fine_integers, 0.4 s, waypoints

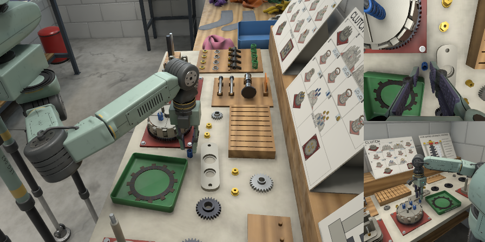R 685 -25 54, 0 0 -100, 100 1 0, 25. Base. Camera 832 -716 691, -18 77 -61, 98 16 -9
68473,-2507,5438,-22058,-22289,0,2481,0,0,0

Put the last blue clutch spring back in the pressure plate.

68614,-2313,3630,-22068,-22286,-1,2482,6,4,1
